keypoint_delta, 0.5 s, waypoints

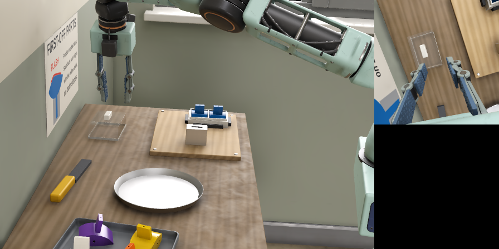R -150 482 1463, 3 97 25, 99 0 -11, 46. Base. Camera 1427, 2 36 93, 100 -5 0

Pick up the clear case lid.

R474509526493490533511490534 B500500500
